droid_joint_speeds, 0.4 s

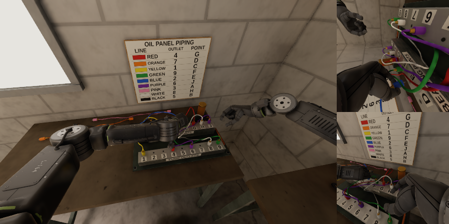R joints 69 73 -71 101 114 -51 18, 509 -250 177, -24 61 -75, 96 24 -12, 17, tips 12 19 104, 13 60 105, 6 37 62, -8 34 55, -18 33 50. L joints 69 20 -88 103 14 -62 12, 568 -46 109, 71 25 -66, -35 94 -3, 5, tips 13 -27 104, 13 -52 105, 5 -37 56, -8 -35 50, -18 -34 46. Torso joints 743. Base. Head 0 42. Camera 138 -2 569, 74 0 -67, 0 -100 0

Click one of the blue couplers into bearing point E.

[0.00, 0.00, 0.00, 0.00, 0.00, 0.00, 0.00, 0.79, 0.000, 0.000, 0.000, 0.000, 0.000, 0.000, 0.000, 0.000, 0.000, 0.000, 0.000, 0.000, 0.000, 0.000, 0.000, -0.01, -0.05, -0.05, -0.11, -0.06, 0.02, -0.04, 1.00, 0.000, 0.000, 0.000, 0.000, 0.000, 0.000, 0.000, 0.000, 0.000, 0.000, 0.000, 0.000, 0.000, 0.000, 0.000, 0.000, 0.000, 0.000, 0.000, 0.00, 0.00]
